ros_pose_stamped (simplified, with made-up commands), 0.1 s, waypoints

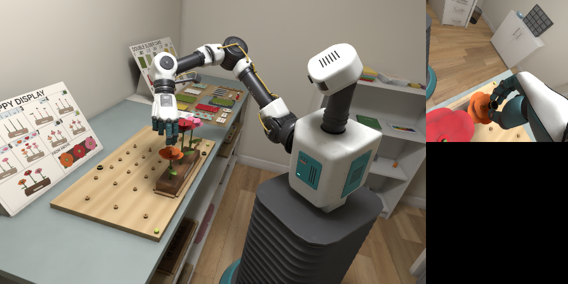R 454 -281 213, 0 0 -100, 32 95 0, 15, tips 15 32 124, 24 62 125, 6 62 125, -10 41 61, -21 40 55. Base. Camera 767 368 618, -52 -70 -49, -84 54 11
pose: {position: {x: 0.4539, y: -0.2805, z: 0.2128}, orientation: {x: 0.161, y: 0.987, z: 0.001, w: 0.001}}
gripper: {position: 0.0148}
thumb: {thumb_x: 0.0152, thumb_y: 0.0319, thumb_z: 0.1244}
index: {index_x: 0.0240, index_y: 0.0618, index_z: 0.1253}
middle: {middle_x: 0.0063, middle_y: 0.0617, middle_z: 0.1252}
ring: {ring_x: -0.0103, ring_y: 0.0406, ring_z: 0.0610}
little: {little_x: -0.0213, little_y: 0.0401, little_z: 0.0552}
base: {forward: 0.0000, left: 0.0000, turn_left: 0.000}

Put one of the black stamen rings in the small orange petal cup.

pose: {position: {x: 0.4540, y: -0.2807, z: 0.2129}, orientation: {x: 0.166, y: 0.986, z: 0.005, w: 0.000}}
gripper: {position: 0.0006}
thumb: {thumb_x: 0.0150, thumb_y: 0.0361, thumb_z: 0.1235}
index: {index_x: 0.0236, index_y: 0.0594, index_z: 0.1247}
middle: {middle_x: 0.0062, middle_y: 0.0604, middle_z: 0.1246}
ring: {ring_x: -0.0105, ring_y: 0.0409, ring_z: 0.0608}
little: {little_x: -0.0209, little_y: 0.0401, little_z: 0.0552}
base: {forward: 0.0000, left: 0.0002, turn_left: 0.000}
